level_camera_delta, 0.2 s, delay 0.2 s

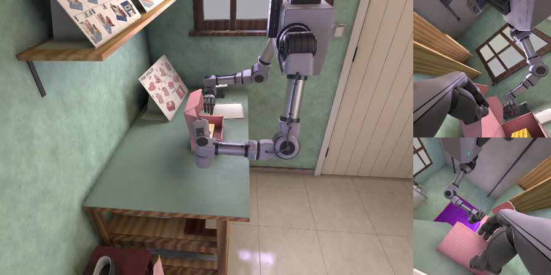R -4 784 1341, -4 60 -80, -7 -80 -59, 47, tips 15 15 125, 23 78 126, 5 76 126, -13 76 123, -35 79 110. L -32 688 1063, 2 43 90, 12 89 -43, 0, tips 14 -41 124, 21 -51 125, 5 -50 125, -11 -50 121, -29 -52 109. Base. Camera 1653, -2 58 81, 100 4 0

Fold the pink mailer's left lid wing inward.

R468422527482504476513t500495499i500506499m500508499r499507499l499505499 L476497447501509494524t500519501i502482501m500480501r498480502l496481502 B500500500
